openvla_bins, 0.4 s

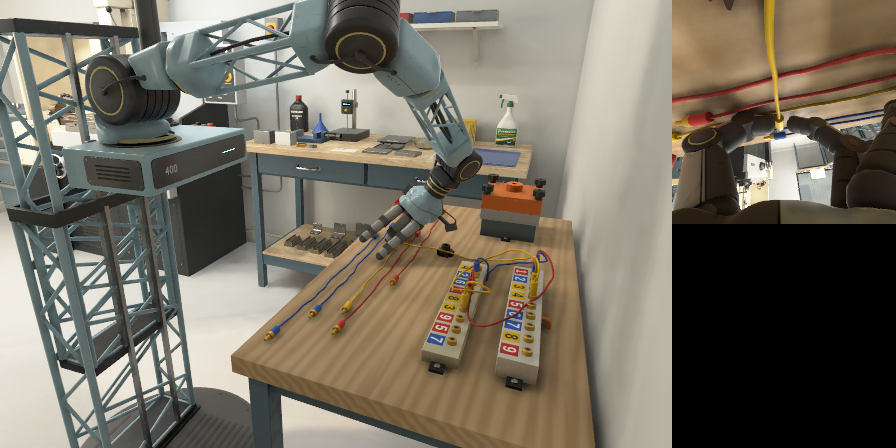R 157 47 1206, -49 72 49, -60 13 -79, 13, tips 0 -23 157, 30 125 156, 0 14 160, -30 125 157. Base. Camera 1350, 0 -94 -35

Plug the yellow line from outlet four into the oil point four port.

128 128 128 128 128 128 13 128 128 128 128 128 128 128 123 128 128 128 128 128 128 128
